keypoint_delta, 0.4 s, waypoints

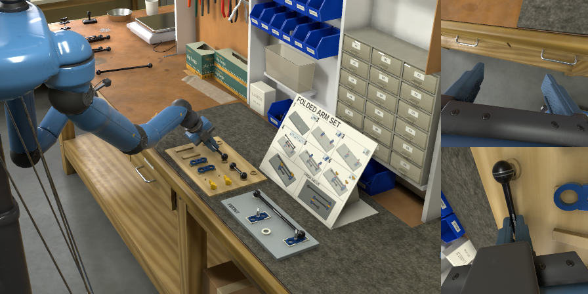R -27 1157 2092, 51 82 28, -72 58 -39, 9. L -443 1091 2212, 27 81 52, 52 33 -78, 94. Base. Camera 1192, 0 48 87, 100 0 0

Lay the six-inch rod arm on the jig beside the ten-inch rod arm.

R514450468493506496505496503 L500500500 B500500500
